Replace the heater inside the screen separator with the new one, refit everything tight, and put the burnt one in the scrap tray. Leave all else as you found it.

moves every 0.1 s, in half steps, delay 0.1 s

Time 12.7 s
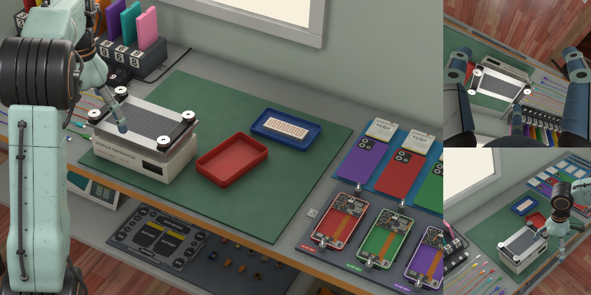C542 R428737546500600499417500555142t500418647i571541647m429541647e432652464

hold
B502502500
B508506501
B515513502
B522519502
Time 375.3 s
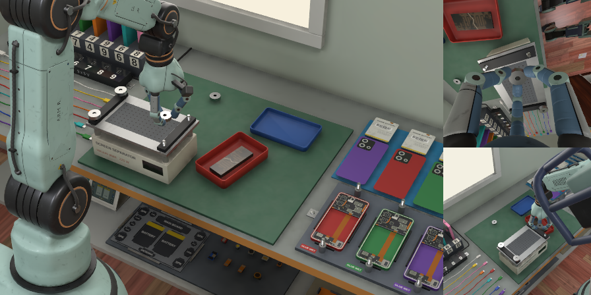C542 R462756566501600501407501463024t500481647i518510647m482511647e425646503

R488504470498424501500
R493506483498452501500
R496504493500476500500
R499500498500492500500
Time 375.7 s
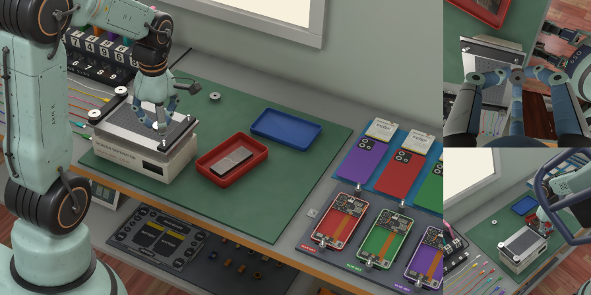C542 R460757561500600500430500429024t500481647i518510647m482510646e423646500

hold
hold
R507518501
R513534502
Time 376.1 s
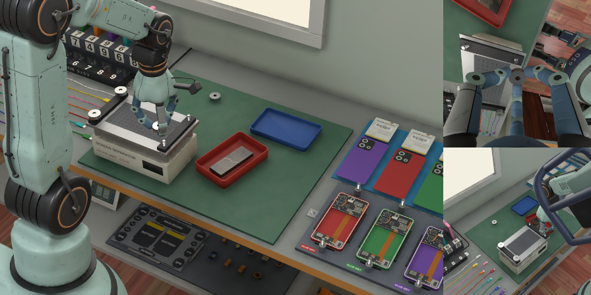C542 R461759561500600500430500428024t500481647i518510647m482510646e424646501

R510538501
R504532500
R502524499
R500518500
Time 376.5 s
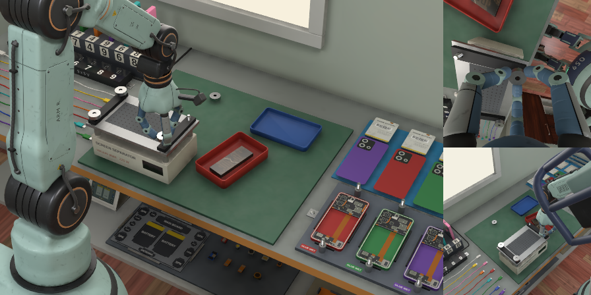C542 R462766561500600500430500428024t500481647i518510647m482510646e427647506

R500510500
hold
hold
R500500500500522500500t500510495i487494494m512493494
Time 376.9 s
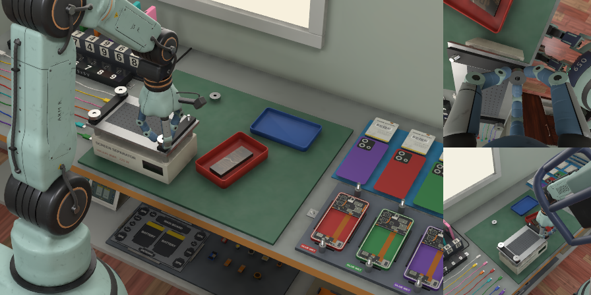C542 R462767561500600500430500428024t500481647i518510646m482510646e427647507

R500500500500548500500t500513494i483492492m515491492
R502500499500574500500m515490492
R502500499500592500500i483491491
R502500499500598500500m516491492
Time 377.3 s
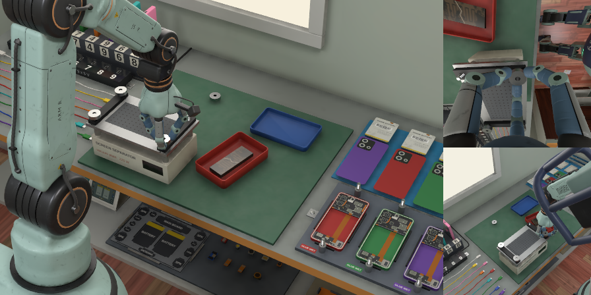C542 R462767561500600500404500472023t500482646i517510646m482510646e427647507

R502500499500602500500
R502500499500604500500
R502500499500602500500
R499500498503604501500
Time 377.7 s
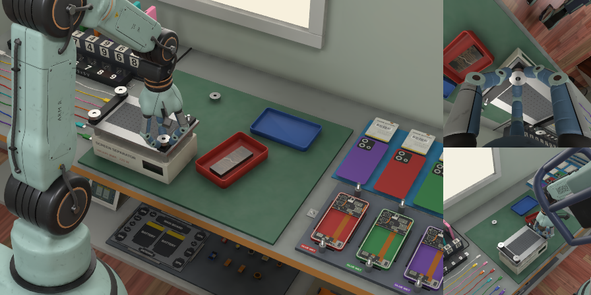C542 R462767561500600499412500548023t500482646i518510646m483510646e427647507

R499500498503602501500
R502500499500602500500
R502500499498600501500
R500500500501602502500
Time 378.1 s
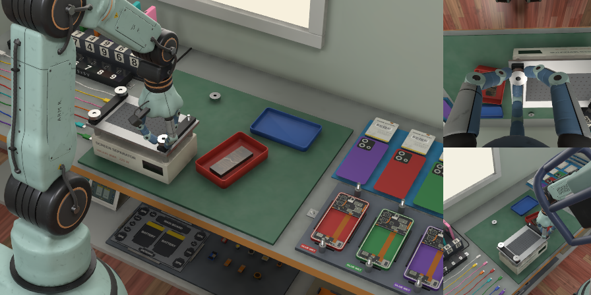C542 R462767561500600500471500596023t500482646i518510646m483510646e427647507

R499500498500602500500
R499500498500602500500
R500500500500602500500i482492491m514490492
R500500500502604499500
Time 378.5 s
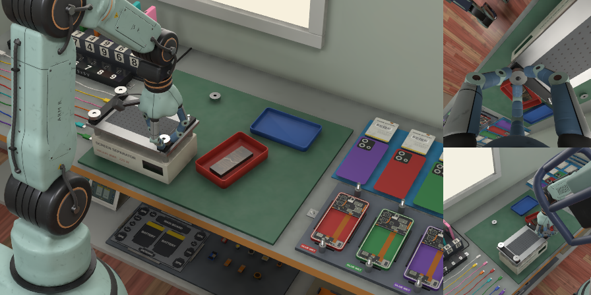C542 R462767561500600500546500589023t500482646i518510646m483510646e427647507

R500500500502602499500
R500500500501602502500
R500500500501602502500
R500500500500604500500
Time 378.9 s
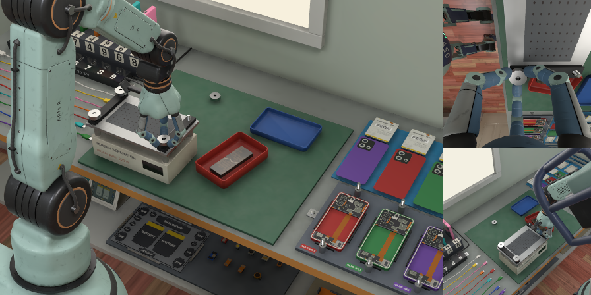C542 R462767561500600500595500530023t500482646i518510646m483510646e427647507

R500500500500602500500
R500500500500604500500
R502500499500604500500
R502500499503602501500
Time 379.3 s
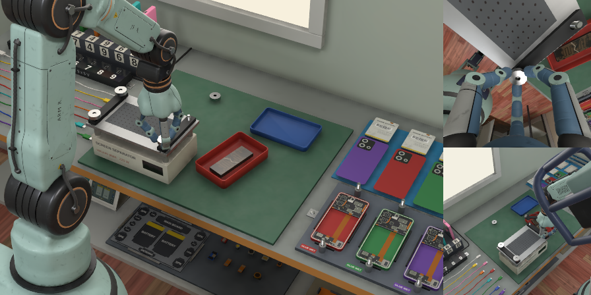C542 R462767561500600500589500455023t500482646i518510646m483509646e427647507

R500500500503602501500i481493491m514492493
R500500500500600500500
R502500499498600501500
R502500499500602500500
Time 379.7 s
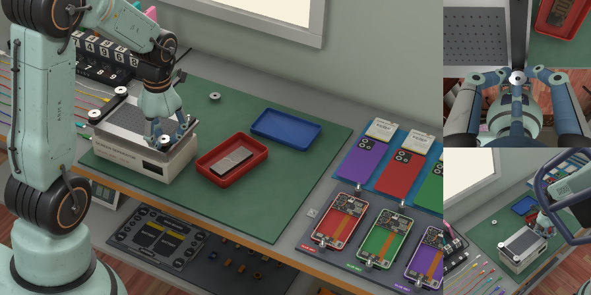C542 R462767561500600500532500405023t500482646i518510646m483509646e427647507

R502500499500602500500
R502500499500588500500i483492491m516493492
R502500499500568500500
R499500498500538500500
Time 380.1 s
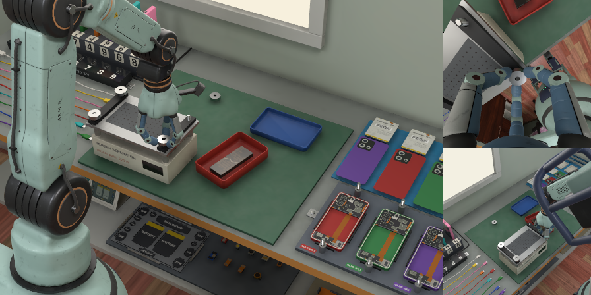C542 R462767561500600500467500406023t500482646i517510646m482509646e427647507

hold
R501500497500502500500
hold
Rt500509496i487494494m512495495
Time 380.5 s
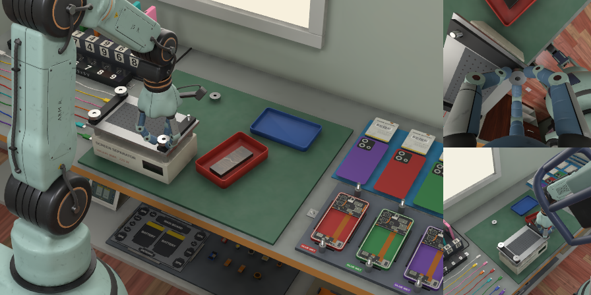C542 R462767561500600500461500408023t500482646i517510646m482509646e427647507

R501498497500498500500t500503498i495498498m504498498
R501498497500492500500t500499500i501501500m499500500
R501498497500470500500t500497500i503502500m498501500
R501498497500442500500t500496500i504503500m496503500
R502500499500418500500t500494500i505503500m496504500
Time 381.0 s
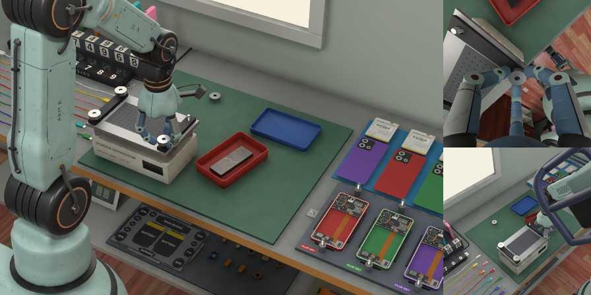C542 R462767561500600500477500403028t500478647i519511646m480510647e427647507

R500500500500400500500t500495500i503502500m497503500
R500500500499394498500t500497500
R500500500499392498500
R500500500500392500500
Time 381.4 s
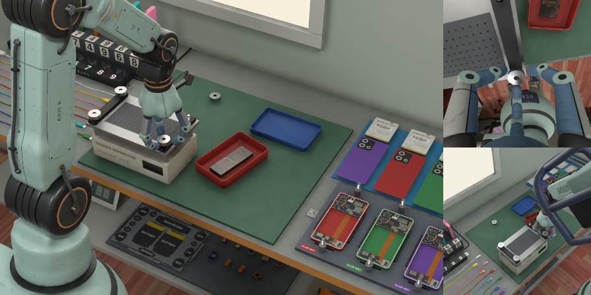C542 R462767561500600500550500413037t500473647i523513646m477513647e427647507

R500500500500392500500
R500500500500392500500
R500500500500392500500
R500500500499392498500
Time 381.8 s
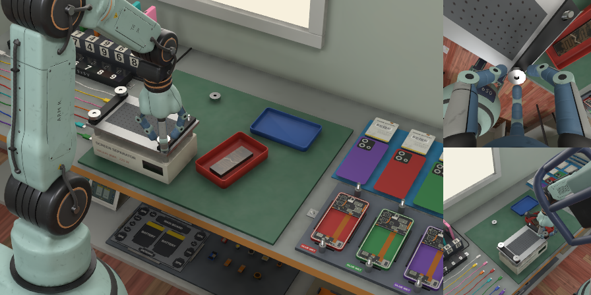C542 R462767561500600500598500478037t500473647i523514646m477513647e427647507

R500500500499390498500
R500500500498390501500
R500500500498392501500
R500500500500392500500
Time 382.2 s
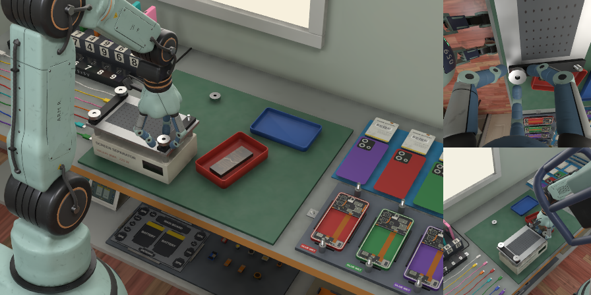C542 R462767561500600500582500557037t500473647i523514646m477513647e427647507

R500500500500392500500
R500500500499390498500
R500500500499392498500
R500500500500392500500
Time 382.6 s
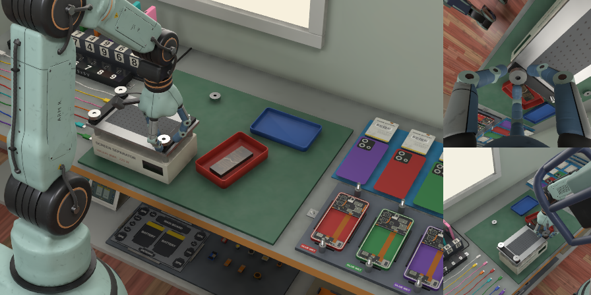C542 R462767561500600500513500599037t500473647i523514646m477513647e427647507

R500500500500390500500
R500500500499392498500
R500500500499392498500
R500500500500392500500
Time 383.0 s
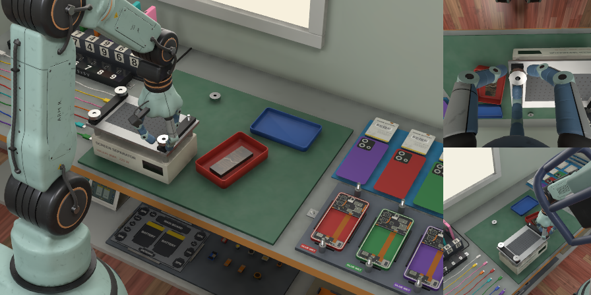C542 R462767561500600500436500577037t500473647i523514646m477513647e427647507

R500500500500392500500
R500500500499392498500
R500500500499394498500
R500500500500408500500
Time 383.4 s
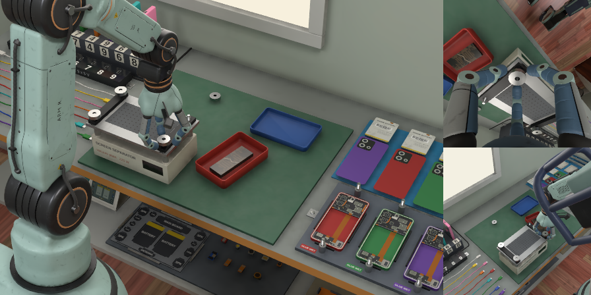C542 R462767561500600500400500505037t500473647i523514646m477513647e427647507

R500500500500432500500
R500500500500462500500
hold
hold
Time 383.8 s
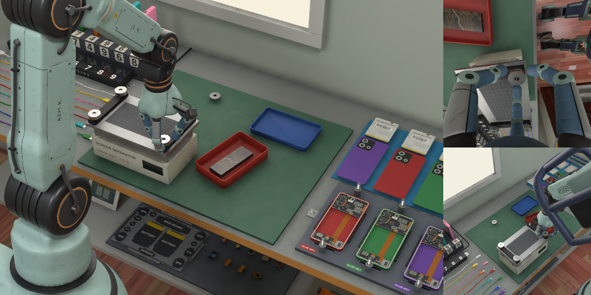C542 R462767561500600500407500463037t500473647i523514646m477513647e427647507

hold
Rt500505500i496497500m504498500
R499500503500502500500
R499500503500506500500t500505500m504498500
R500500500500512500500t500505500i496498500m504498500
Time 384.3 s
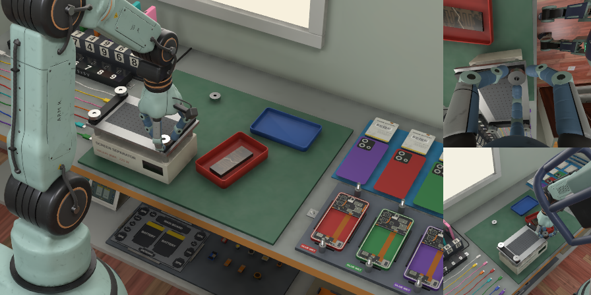C542 R462767561500600500407500464030t500477647i520511646m480512647e427647507

R499500498500528500500t500505500i496498500m504498500
R500500500500550500500t500501500i496498500m504497500
R500500500500576500500t500503498i497498498m503498498
R499502498500598500500t500508496i490495495m509494495
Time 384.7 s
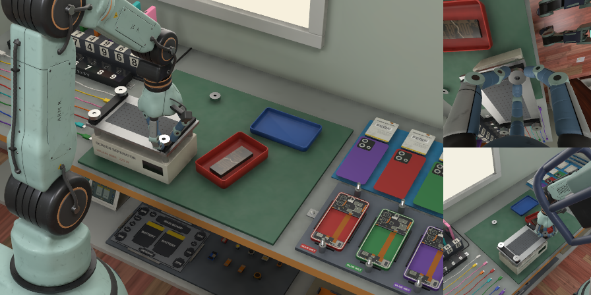C542 R462767561500600500400500492026t500479647i518510647m482511647e427647507

R500502500500606500500t500513494i485492492m514492492
R500500500501610502500t500514494i484491492m516491492
R500500500501610502500
R500500500500608500500i484491491
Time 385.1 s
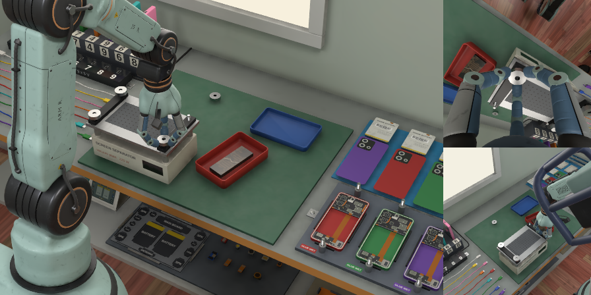C542 R462767561500600500426500567023t500481646i517510646m483510646e427647507

R500498500500610500500
R500500500501610502500
R500500500501608502500
R500498500500608500500
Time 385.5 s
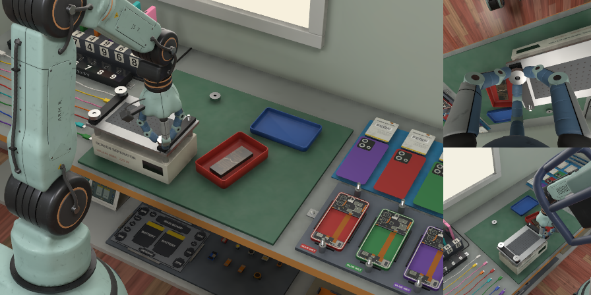C542 R462767561500600500500500600023t500481646i517509646m483510646e427647507

R500500500500608500500
R500500500502606499500
R500498500502610499500
R500500500501610502500
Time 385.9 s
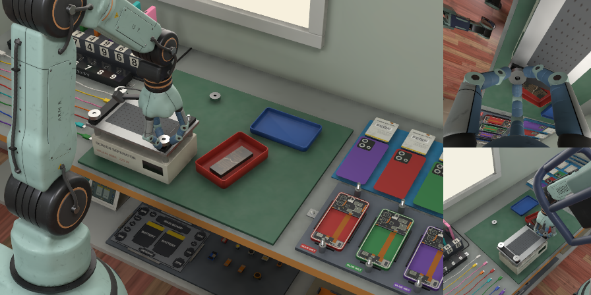C542 R462767561500600500573500569023t500481646i518509646m483510646e427647507

R501500502501610502500
R501498502500610500500
R500500500502608499500
R500500500502608499500
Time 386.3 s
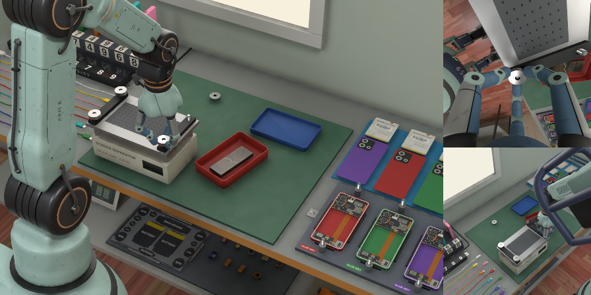C542 R462767561500600500600500492023t500481646i517509646m483510646e427647507

R500498500500610500500
R503500501501610502500
R502500499501608502500
R502498499500608500500
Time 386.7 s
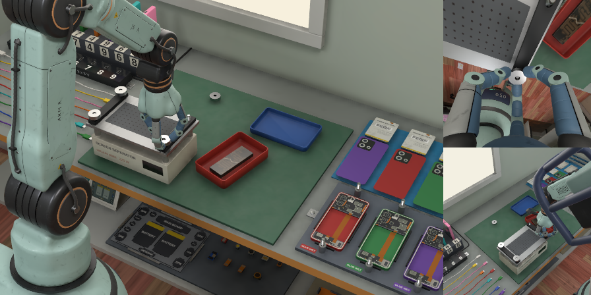C542 R462767561500600500561500421023t500481646i517509646m483509646e427647507

R502500499500610500500
R502500499500606500500
R502498499500590500500
R502500499500570500500
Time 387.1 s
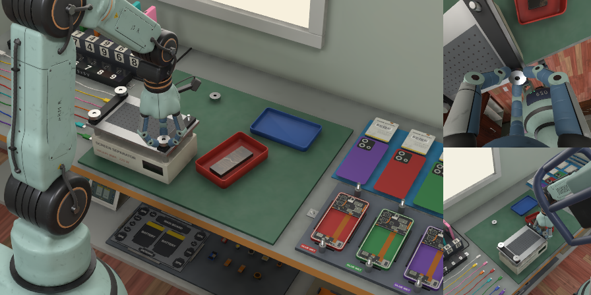C542 R462768561500600500486500401023t500481646i517509646m483509646e427647507

R502500499500538500500
hold
hold
Rt500510496i488493494m511494494
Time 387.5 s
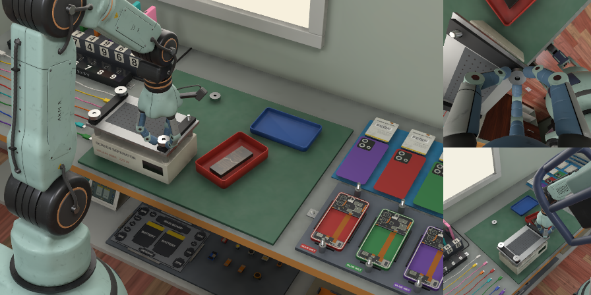C542 R462768561500600500462500408023t500481646i517510646m483509646e427647507

R501498497499492498500t500503498i496498498m504498498
R501498497499470498500t500499500i501500500m499500500
R500500500500444500500t500497500i503501500m498502500
R500500500500416500500t500495500i505502500m497503500
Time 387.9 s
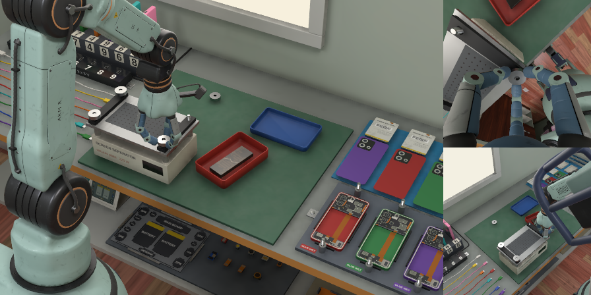C542 R462767561500600500477500403026t500479646i518511646m481509647e427647507

R500500500500400500500t500495500i505503500m496504500
R500500500500392500500
R500500500499390498500m498502500
R500500500499390498500
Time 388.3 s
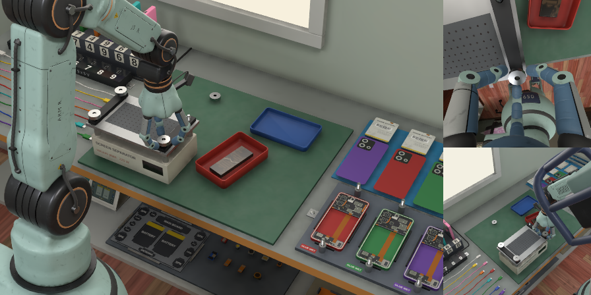C542 R462767561500600500550500414036t500474646i523513646m477513647e427647507

R500500500500394500500
R500500500500394500500
R500500500500390500500
R500500500499390498500
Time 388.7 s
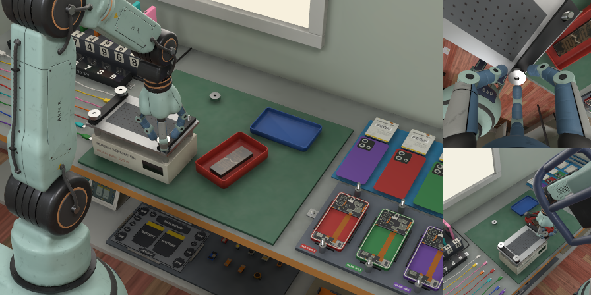C542 R462767561500600501598500478037t500474646i523514646m477513647e427647507

R502500499499392498500
R500500500498390501500
R500500500498392501500
R500500500499392498500
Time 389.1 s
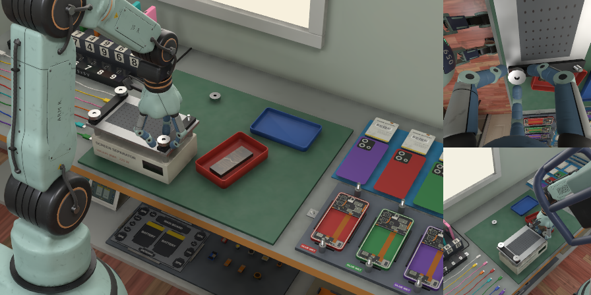C542 R462767561499600500582501558037t500474646i523514646m477514647e427647507

R500500500499394498500
R500500500500392500500
R500500500500390500500
R500500500500390500500
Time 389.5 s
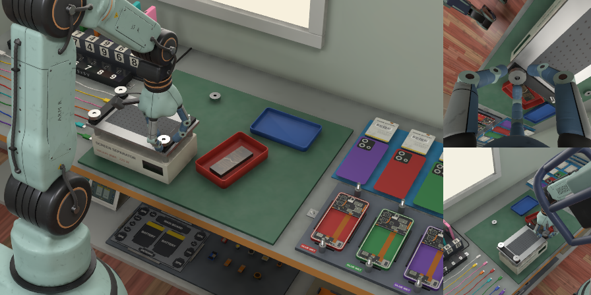C542 R462767561500600500513500599037t500474646i523514646m477514647e427647507

R500500500499392498500
R500500500499392498500
R500500500500392500500
R500500500500390500500
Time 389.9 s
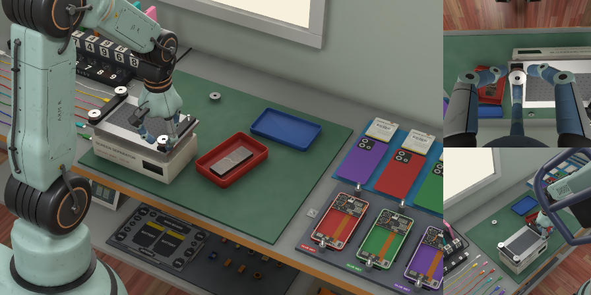C542 R462767561500600500436500577037t500474646i523514646m477514647e427647507

R500500500499390498500
R500500500499390498500
R500500500499396498500
R500500500500408500500
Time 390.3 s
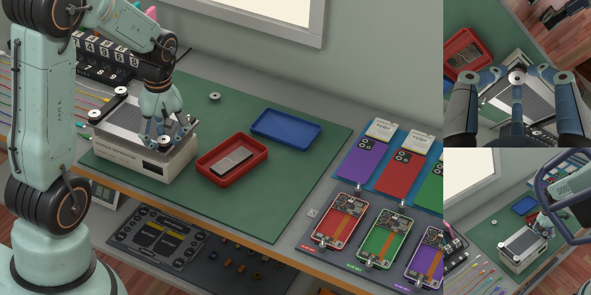C542 R462767561500600500400500505037t500474646i523514646m477514647e427647507

R500500500500430500500
R500500500500462500500
R500500500500488500500
hold
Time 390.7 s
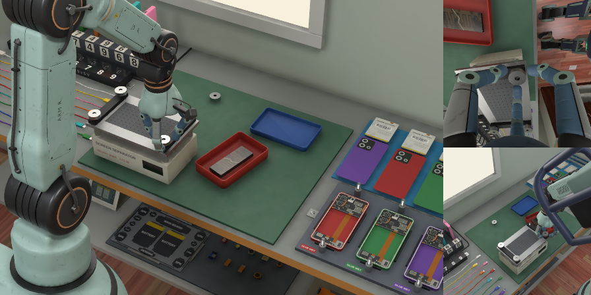C542 R462767561500600500407500463037t500474646i523514646m477514647e427647507

R500500500
Rt500505500i496498500m504497500
hold
R500500500500502500500t500505500i496498500
R500500500500506500500t500505500i496498500m504498500
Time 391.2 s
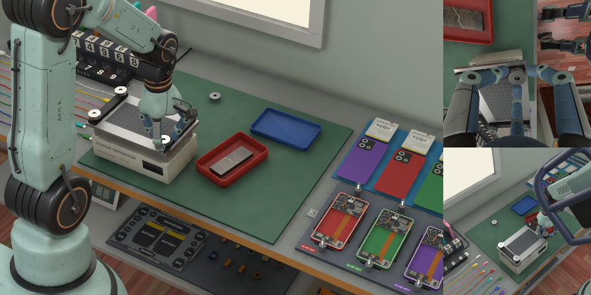C542 R462767561500600500407500463030t500478647i520512646m480511647e427647507

R500500500500512500500t500501500i496498500m504498500
R500500500500528500500t500499500i496497500m504498500
R499500498500548500500t500503499i498498499m503498499
R500500500500576500500t500509497i492496496m508495496
